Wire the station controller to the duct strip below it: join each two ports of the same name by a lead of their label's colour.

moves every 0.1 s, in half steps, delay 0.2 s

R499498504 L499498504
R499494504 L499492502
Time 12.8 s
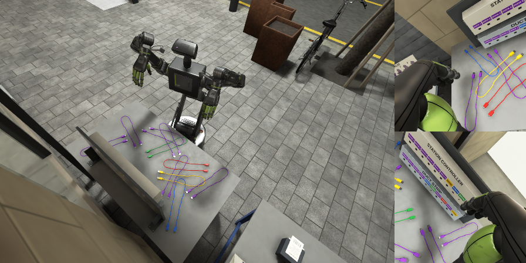C556 R436692473500600500463500407096t515488623i521606624m504606625r487607622l472604602e413686551 L531707429500600500536500593096t515512623i521394624m504394625r487393622l472396602e587702493

R499480502e500482500 L499480502e500482500
R499464502e498464501 L497462505e500464500
R499450504e502454499 L497448505e498452501
R497446505e505456496 L499446502e494452500
R499448504e505458496 L499450502e496456499
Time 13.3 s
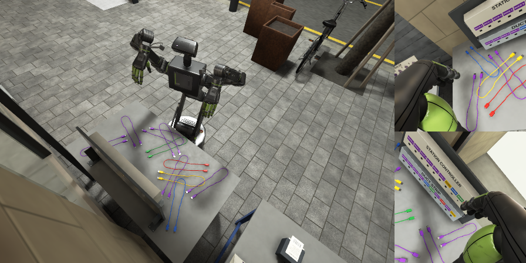C556 R436687473500600500463500407096t515488623i521606624m504606625r487607622l472604602e413682551 L531701429500600500536500593096t515512623i521394624m504394625r487393622l472396602e586698493

R499456502e501458498 L499454504e499458498
R499460502e498458501 L499458504e500460500
R497458505e498458501 L499458502e500458500
R497462505e494460502 L499462502e504462499
R499478504e490472503 L497476505e506474498
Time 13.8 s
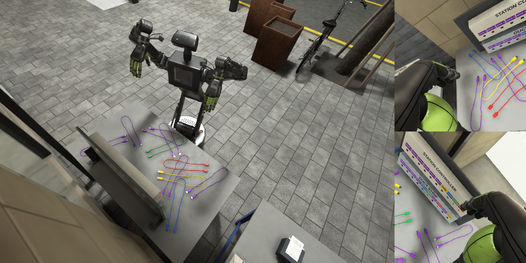C556 R436673473500600500463500407096t515488623i521606624m504606625r487607622l472604602e414668550 L531688428500600500536500593096t515512623i521394624m504394625r487393622l472396602e586684493

hold
hold
hold
R499496504 L499496504
hold
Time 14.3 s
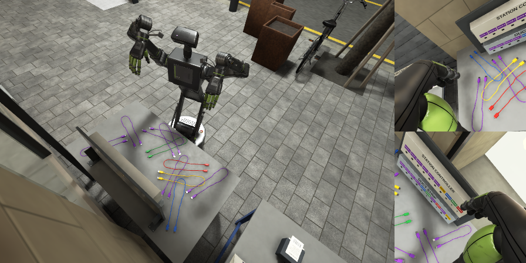C556 R436671473500600500463500407096t515488623i521606624m504606625r487607622l472604602e413665551 L531685428500600500536500593096t515512623i521394624m504394625r487393622l472396602e587680493

Lm500502500
Li498500500m500519499r500511501l500502501
Li496500500m500544485r500542494l502524507
Li495500500m501556462r502564467l506554496
Lm502542456r503552448l507562468
Li498500500m502519468r502525453l504539454
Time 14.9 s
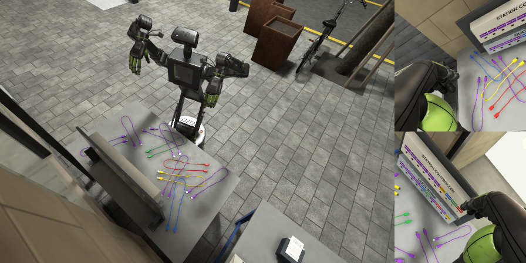C556 R436670473500600500463500407096t515488623i521606624m504606625r487607622l472604602e413664551 L531685428500600500536500593081t515512623i517394624m504438610r488436615l474421609e587680493

Ll502512462
Lm501501493
Lm500500495r500499497
Rm500498500 Lr500500498l500500498
Ri498500500m500481499r500489501l500498501 Lr500499499
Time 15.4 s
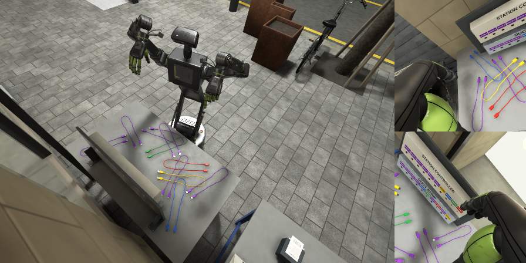C556 R436670473500600500463500407096t515488623i521606624m504606625r487607622l472604602e413664551 L531685428500600500536500593072t515512623i516395624m506456576r490460567l479461561e587680493

Ri496500500m500456485r500458494l502476507
Ri495500500m502444462r502436467l506446496
Rm502458456r503448447l507438468
Ri498500500m502481468r502475456l504461454
Rl502488462
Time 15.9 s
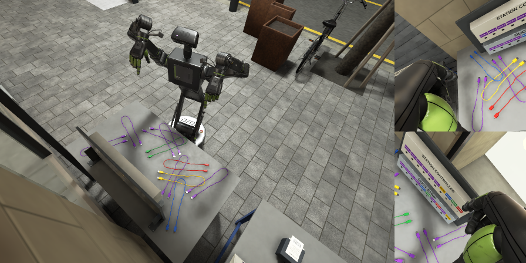C556 R436670473500600500463500407073t515488623i516605624m505548592r489543592l477551599e413664551 L531685428500600500536500593072t515512623i516395624m506456574r490460566l478461560e587680493

Rm500498493
Rm500500495r500501495l501500494
R497500503r500500498l500500498
R488506503499502498500r500500498
R476516504499504496500r500500498
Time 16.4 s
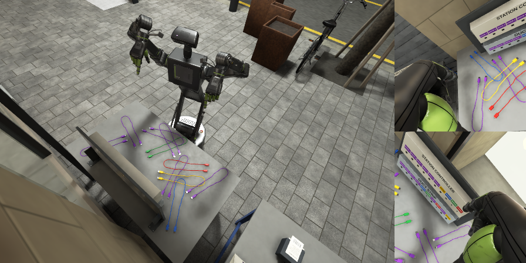C556 R436671473500600500463500407072t515488623i516605624m506544575r490540568l479539560e413665551 L531685428500600500536500593072t515512623i516395624m506456574r490460566l478461560e587680493

R462526504498506494500r500500498
R448538506498508492500e446530509
R438550509497512490500r500501499e435540512
R433562514497512488500e426548518
R429572520497514488500e423556528
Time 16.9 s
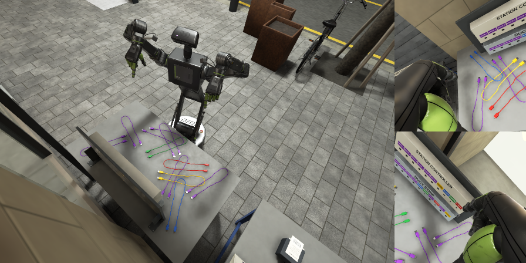C556 R425679473505600498457501410072t515488623i516605624m506544574r490540566l478539560e401671553 L531685428500600500536500593072t515512623i516395624m506456574r490460566l478461560e587680493

R428578526495516489500e422564534
R432584531492516488500e422572542
R438586538492516488500e428576549
R445586542492516488500e436578555
R453584546491516488500e446580559
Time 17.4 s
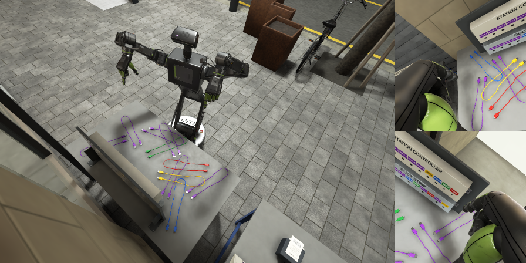C556 R408701479516598491445501417072t515488623i516605624m506544574r490540566l478539560e381688564 L531685429500600500536500593072t515512623i516395624m506456574r490460566l478461560e587680493

R463578547491516488500e456576560
R472570549491516490500e468568558
R482560547492514492500e478558556
R488552541494510493500e485550550
R493540533495508495500
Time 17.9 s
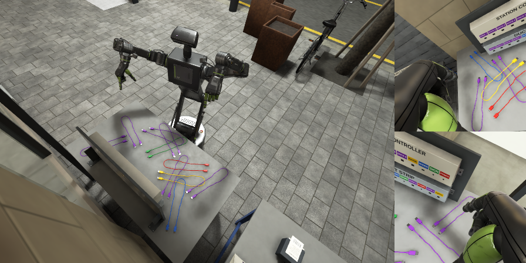C556 R399720489523595481434500425072t515488623i516605624m506544574r490540566l478539560e371704577 L531685429500600500536500593072t515512623i516395624m506456574r490460566l478461560e587680493

R497528526497506497500
R498516517498504499500
hold
hold
R502498501
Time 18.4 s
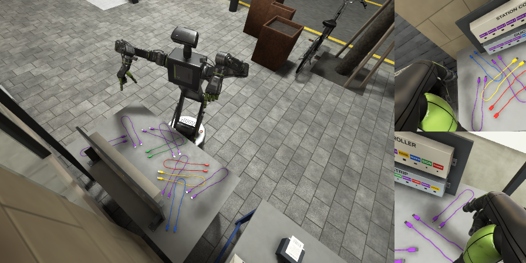C556 R397729496525594475430500429072t515488623i516605624m506544574r490540566l478539560e368714587 L531685429500600500536500593072t515512623i516395624m506456574r490460566l478461560e587681493

hold
hold
hold
R503496503
hold
R503496503
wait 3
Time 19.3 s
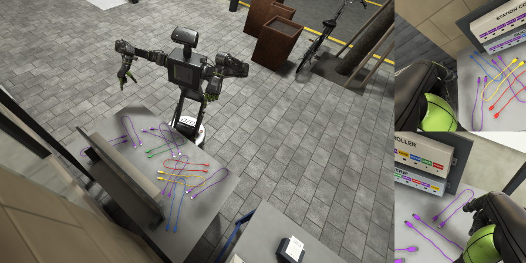C556 R397728496525594475430500429072t515488623i516605624m506544574r490540566l478539560e368714587 L531685429500600500536500593072t515512623i516395624m506456574r490460566l478461560e587681493

R501498504499502498500
R501498504497506497500
R501498502495508495500e498508501
hold
hold
hold
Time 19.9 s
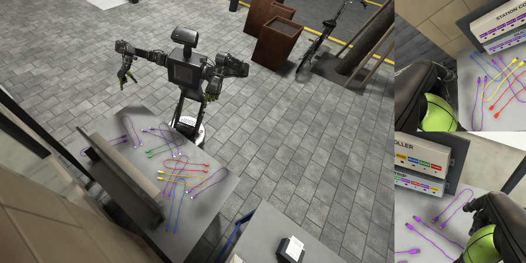C556 R397728496526592472427500432072t515488623i516605624m506544574r490540566l478539560e368715588 L531685429500600500536500593072t515512623i516395624m506456574r490460566l478461560e587680493

hold
R483522515498504499500t500504501i500496501
R466550526495508495500t500512501i499489501
R452570536492510494500t500511501i500488501
R446574538492512492500t500513500i500486500
R444576538492512492500t500512500i500487500
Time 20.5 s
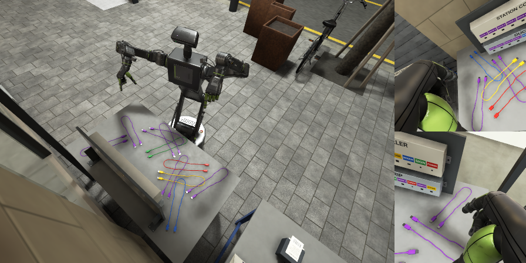C556 R392736499527591469424500435060t515495624i515597625m506544574r490540566l478539560e368723598 L531685428500600500536500593072t515512623i516395624m506456574r490460566l478461560e587680493

R446578536492512494500t500513500i500487500
R447578535490512494500t500514500i500487500
R448578537490512494500t500512500i500488500
R448576537490512494500t500510500i500494500e536528565
R446574538490514494500t500507500i500496500e535528553
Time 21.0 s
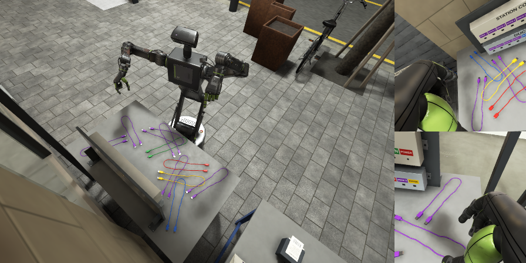C556 R377757508529586459418500443031t515514624i515577625m506544574r490540566l478539560e376734619 L531685429500600500536500593072t515512623i516395624m506456574r490460566l478461560e587680493

R446576538490514494500t500502499i500495499
R447574535491512496500t502519495i503476494m500500498r500500498l501500498
R453568532493510496500t500506499i500494499m501500500r500499500l501500500
R462556527495508497500t501523494i502481494m500500498r500500498l500500498
R480530516498506499500t499491502i498512503m500500501r500500501l500500501
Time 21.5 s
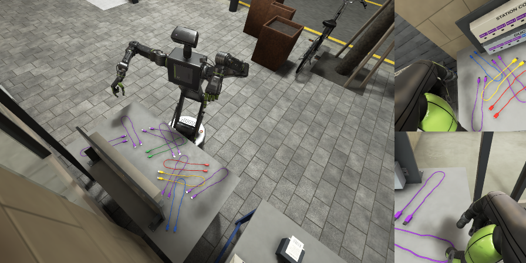C556 R363778517528581449412500452007t516530622i517560623m506544573r490540565l479539559e384738630 L530685429500600500536500593072t515512623i516395624m506456574r490460566l478461560e587680493

hold
R502498499t499485504
hold
hold
B500499495
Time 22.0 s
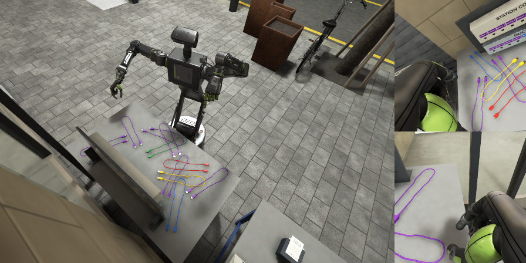C556 R359784520527580446411500455017t515524624i515569625m506544574r490540566l479539560e385738631 L531685429500600500536500593072t515512623i516395624m506456574r490460566l478461560e587680493

B501497485
B501495473
B502492462
B502490453
B503488444
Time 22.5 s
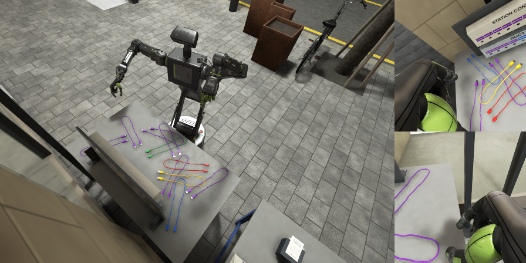C556 R355783528524580445408500460018t515523625i515569625m506544574r490540566l479539560e387738640 L522685427500600500541500591072t515512623i516395624m506456574r490460566l478461560e579680487

B503487437
B503486431
B502485425
B503484421
B503484420
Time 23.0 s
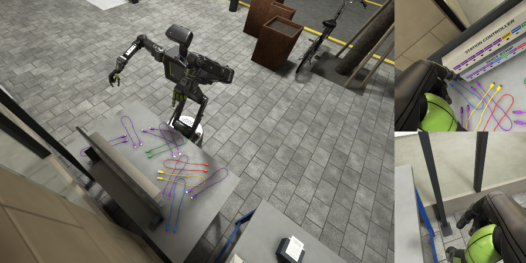C556 R343784558513580441402500479018t515523625i515569625m506544574r490540566l479539560e396738660 L486685427500600500558500581072t515512623i516395624m506456574r490460566l478461560e557680475

B503484420
B503484421
B503484423
B503485427
B503486433
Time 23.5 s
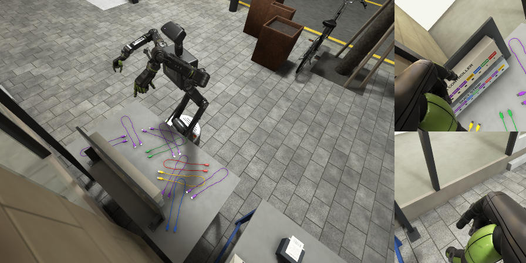C556 R338784612493580440401500512018t515523625i515569625m506544574r490540566l479539560e424738694 L432685442500600500581500558072t515512623i516395624m506456574r490460566l478461560e510680465

B503488440
B502489449
B502491458
B501493468
B501496479
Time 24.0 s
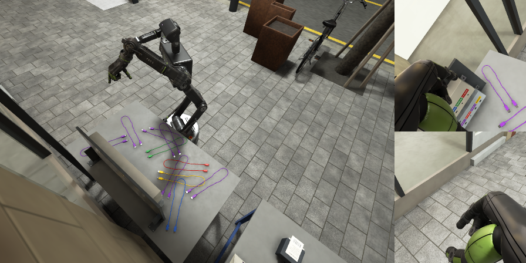C556 R345784650480580443406500534018t515523625i515569625m506544574r490540566l479539560e445738709 L398685463500600500592500539072t515512623i516395624m506456574r490460566l478461560e481680467

B500498490
hold
hold
hold
hold
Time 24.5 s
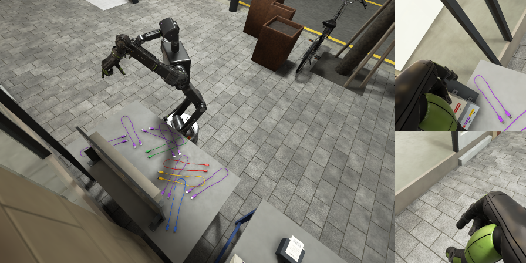C556 R348784658477580444408500539018t515523625i515569625m506544574r490540566l479539560e450738711 L391685469500600500594500534072t515512623i516395624m506456574r490460566l478461560e476680468

hold
L515528486504488501500t500492502i500507502
L529558469507476504500t500488501i500511501
L540580456510470506500t500488501i500511501
L544586455512468507500t500489500i500512500
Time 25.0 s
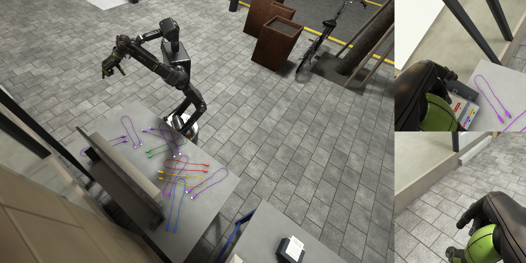C556 R348784658477580444408500539018t515523625i515569625m506544574r490540566l479539560e450738711 L392687468500600501593500537070t515511623i516396624m506456574r490460566l478461560e478682466

L546590454512464507500t499489500i499512500
L542588457510464508500t500488500i500512500
L540588458510466508500t500488500i500512500
L540592458510466508500t500490500i500512500
L542590457508464508500t500491500i500511500
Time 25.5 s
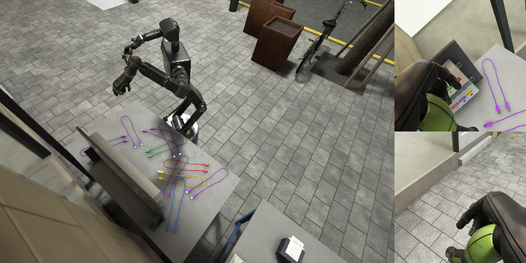C556 R349783658477580445408500539018t515523625i515569625m506544574r490540566l479539560e450738711 L403713455490599510576501565038t515490625i515418625m506456574r490460566l478461560e496702455

L542590457508464508500t500491500i500505500
L540590458507466511500t500497499i500506499
L541592460507466511500t502480495i503523494m500500498r500500498l501500498
L541592460507464511500t500495499i500507499m500500499r500500499l501500499
L541592460505464509500t502481495i502516495m500500498r500500498l501500498e539584512
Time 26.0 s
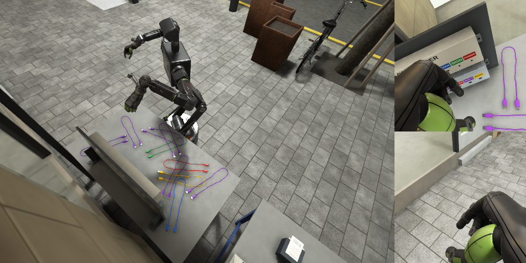C556 R349783658477580445408500539018t515523625i515569625m506544574r490540566l479539560e450738711 L413735445479597513554500584020t515478624i515429625m506456574r490460566l478461560e507720452

L541592460503464510500t499508502i498487503m500500501r500500501l500500501e543578519
L539592460503466512500e542574526
L537592463503466512500m500500502e543570530
L537594463501464512500e540560533
L537594463499464513500e536554534
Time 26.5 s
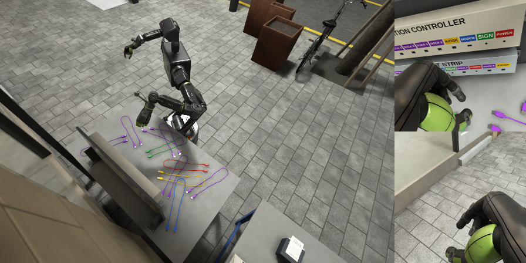C556 R349783658477580445408500539018t515523625i515569625m506544574r490540566l479539560e450738711 L423762433463593508521500598013t515473624i516433625m506456574r490460566l479461560e520747458

L536594463499466513500e530548533
L536596463499464513500e525544532
L534594464499464513500e521540530
L532596464497464511500e511540526
L528596467497466511500e504542524
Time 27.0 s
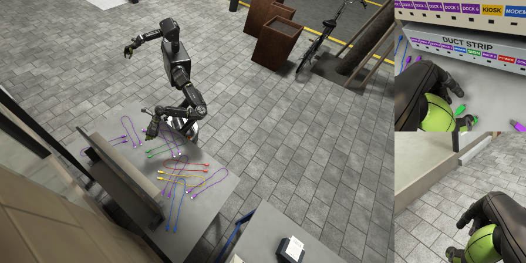C556 R349783658477580445408500539018t515523625i515569625m506544574r490540566l479539560e450738711 L433787423451587494488500599017t515476624i515431625m506456574r490460566l478461560e528759467

L524596468495466512500e494548524
L521592471494468510500e486554525
L511578478496474507500e481550522
L503562487497482505500e480540516
L498532494497490503500
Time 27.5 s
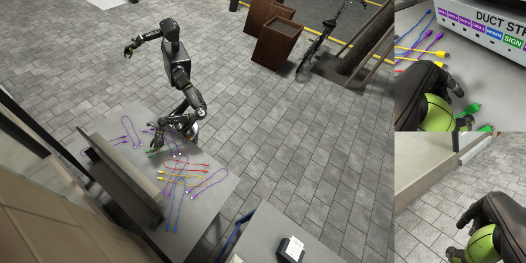C556 R349783658477580445408500539018t515523625i515569625m506544574r490540566l479539560e450738711 L439812413447581476459500591017t515476624i515431625m506456574r490460566l478461560e526772473

L499510498
L500500500500500500500
L500498500
hold
hold
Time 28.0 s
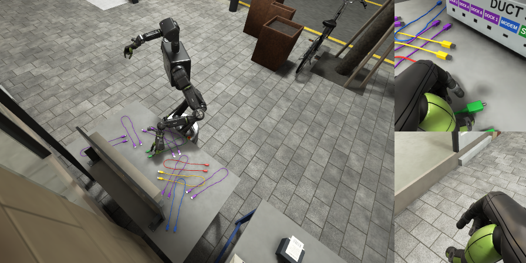C556 R349783658477580445408500539018t515523625i515569625m506544574r490540566l479539560e450738711 L439818412447580472454500589017t515476624i515431625m506456574r490460566l478461560e524775474

hold
hold
L501498498
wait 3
L490506492500498500500t500496499i500504499
L480514487t501482496i502517495m500500498r500500498l501500498
L482524488t501494499i501506499m500500499r500500499l501500500
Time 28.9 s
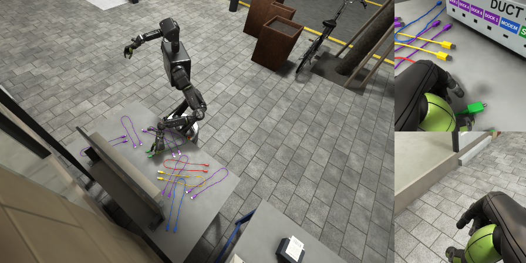C556 R349783658477580445408500539018t515523625i515569625m506544574r490540566l479539560e450738711 L439818411447580472454500589017t515476624i515431625m506456574r490460566l478461560e524775474

L493530496t502481494i503518494m500500498r500500498l500500498
L500526500t500500501i500499501m500500501r500500501l500500501
L500518500t499508503i498491503
Lt498513504i497487504
Lt497515504i497487503
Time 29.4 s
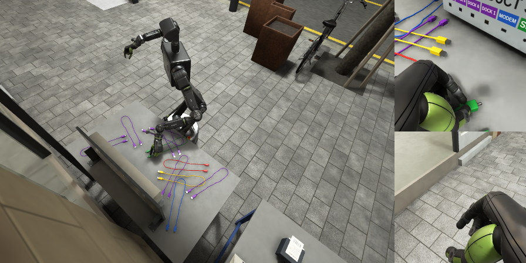C556 R349783658477580444408500539018t515523625i515569625m506544574r490540566l479539560e450738711 L436823409447579471453501588000t517461621i517444622m506457573r490460565l479461559e520779474

L499514498t496514503i499496501
Lt497506501i500501500e499496498
Lt498503500
Li500502499
Lt499493500i501508500
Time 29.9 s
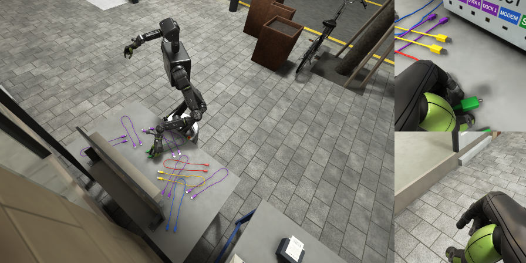C556 R349783658477580445408500539018t515523625i515569625m506544574r490540566l479539560e450738711 L436825409447580471453500588016t516475625i515432626m506456574r490460566l479461560e520779475

Li501507500
Lt499493499
Lt499492499i501507500
Lt498492499i500506500
Lt498498499i500503499
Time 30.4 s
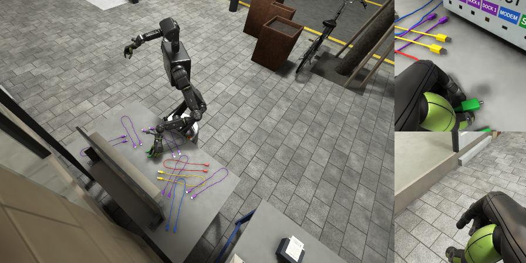C556 R349783658477580444408500539018t515523625i515569625m506544574r490540566l479539560e450738711 L436825410447580472453500588008t517471625i516440626m506456574r490460566l479461560e520778474

Lt500487495i502513494m500500499r500500499l500500499
Lt501476490i504524488m500500497r500500497l501500497
Lt502468486i506529485
Lm500500497r500500497
Lm500500497r500500497l501500497
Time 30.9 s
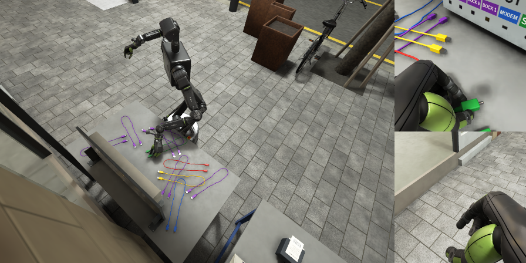C556 R349783658477580445408500539018t515523625i515569625m506544574r490540566l479539560e450738711 L436825409447580471453500588004t517468624i517443625m506456573r490460565l479461559e520778474

Lm500500497
Lm500500497r500500497
Lm500500497r500499497l500500498
L500500500
L500492500m500500497r500499497l500499498
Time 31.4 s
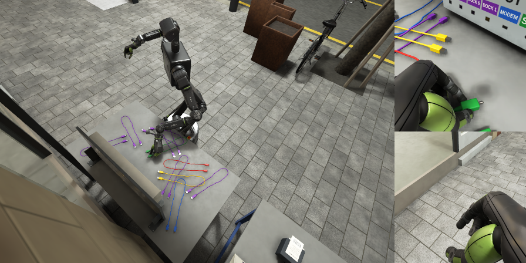C556 R349783658477580445408500539018t515523625i515569625m506544574r490540566l479539560e450738711 L436825409447580471453500588003t517468624i516443625m506456567r490460560l479461554e520778474

L500484500
L499468498t502477491i504522490m500500497r500499498
L499456498t501485496i502514495m500500497l500499499
L500448500t501486496i502513495m500499498r499499499e508478485
L500452500r499499499e506476484
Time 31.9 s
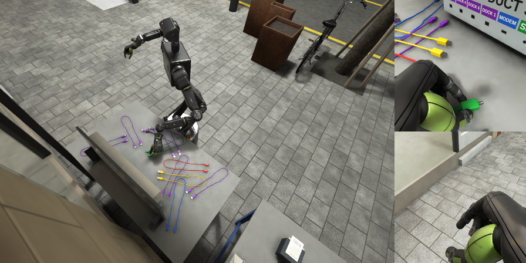C556 R349783658477580445408500539018t515523625i515569625m506544574r490540566l479539560e450738711 L436821409447580471453500588003t516468624i517443625m507456564r490459557l479460552e521777474

L500470500l500499499
L499488498
hold
hold
L488482478500488500500
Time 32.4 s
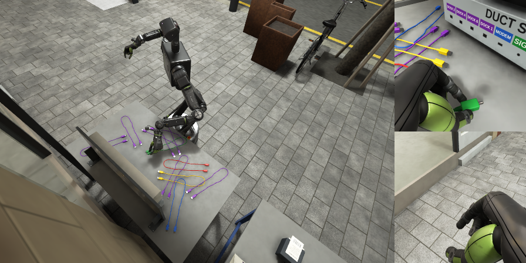C556 R349783658477580445408500539018t515523625i515569625m506544574r490540566l479539560e450738711 L436813410447580472453500588004t516468624i516442625m507455563r490458556l478458551e522773471

L473470455502476499500
L457480433502470499500t502484495i503515494r500499500
L450504423501468498500t501485495i502514495
L443516422501468498500t502484495i503515494
L443520429502470499500t502481494i503518493
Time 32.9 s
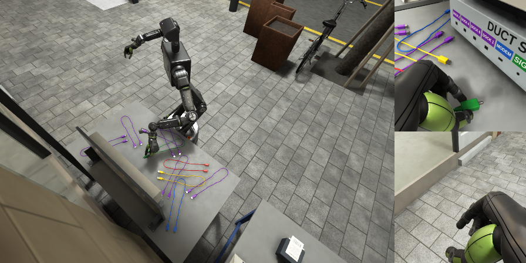C556 R349783658477580445408500539018t515523625i515569625m506544574r490540566l479539560e450738711 L429810396454581462436500577004t516468624i516443625m507455563r490457556l478458551e504776466

L451518443502476499500t502478492i504521491
L462514461501482498500t503475490i504524489
L480506481t503472488i505526487
L494502493t504470487i506529485
Lt502477491i504523489
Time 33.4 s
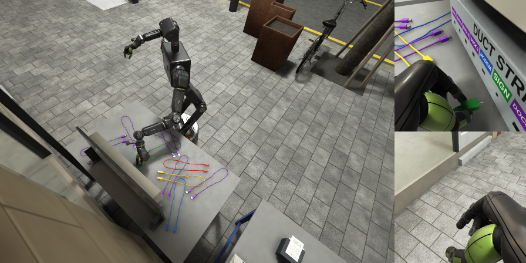C556 R348784658477580445408500539018t515523625i515569625m506544574r490540566l479539560e450738711 L419814381464582455422500563003t516467624i516443625m507455563r490457556l478458551e478777465

Lt502485495i503516494m500500499
Lt501487496i502514495
hold
L501498502m500500501
hold
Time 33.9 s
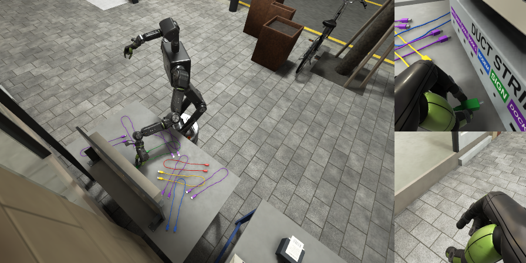C556 R348783658477580445408500539018t515523625i515569625m506544574r490540566l479539560e450738711 L419814381464582455422500563004t517468624i517442626m507455562r490457556l478458551e477777465

hold
L497498488499494502500
L492498477497490503500
L490496480
L492498488
hold
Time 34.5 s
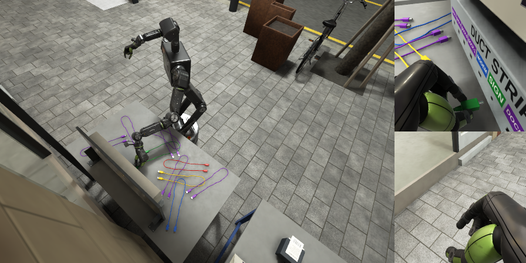C556 R348783658477580445408500539018t515523625i515569625m506544574r490540566l479539560e450738711 L418814378465581453419499559004t516468624i516442626m507455563r490457556l478458551e472775465

hold
L502498501
hold
hold
L499498498502498499500
L499498496
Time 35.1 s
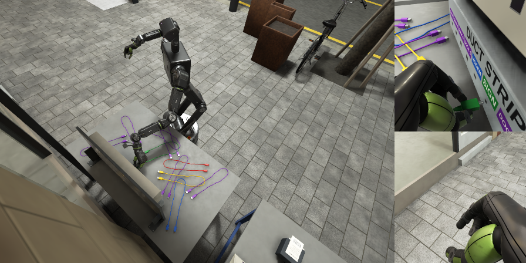C556 R348783658477580445408500539018t515523625i515569625m506544574r490540566l479539560e450738711 L417814377465580452419500559004t516468624i516442626m507455563r490457556l478458551e471775465

L498498494
L496498495t503486496
L495498495
L493496496502500501500
Lt502484495i502515494
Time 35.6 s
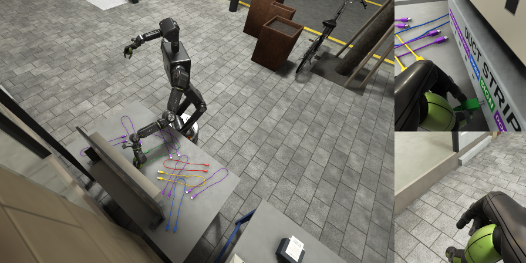C556 R348784658477580445408500539018t515523625i515569625m506544574r490540566l479539560e450738711 L416814376466581453419499558004t516468624i516442626m507455563r490457556l478458551e468773465

L497498497t503481494i503518493
Lt503478492i504521491
Lt504475490i505524489
Lt504473489i505527487
Lt505470487i506529485
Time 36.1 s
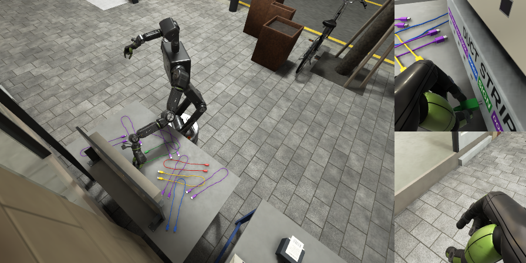C556 R349783658477580445408500539018t515523625i515569625m506544574r490540566l479539560e450738711 L416814375465582454419498558004t516467624i516442625m507455563r490457556l478458551e467773465

hold
hold
Lt504471487
hold
L499498496504500507500
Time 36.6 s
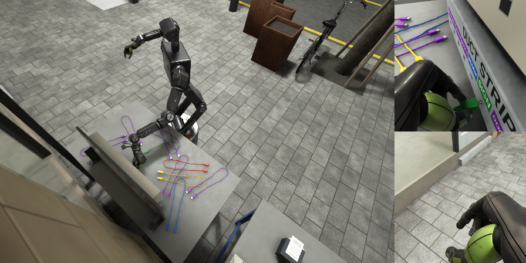C556 R349784658477580445408500539018t515523625i515569625m506544574r490540566l479539560e450738711 L416814375465582454419498558003t517467624i516443625m507455563r490457556l478458551e467773465

L501498496515500517500
L502498493521502523500
L500500494522500527500
L498500494514500519500
L495498495497500497500
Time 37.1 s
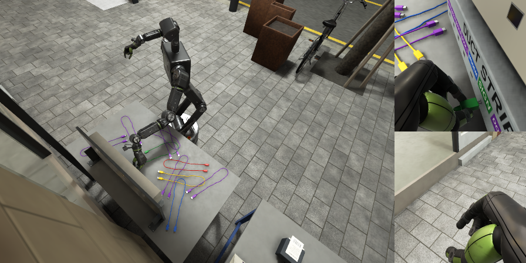C556 R349783658477580445408500539018t515523625i515569625m506544574r490540566l479539560e450738711 L416814375456581463420483557003t517467624i516442625m507455563r490457556l478458551e469772464

L491496498484502480500
L489498499478502473500
L489498499477500475500
L487498499479500477500
L491496496486500485500
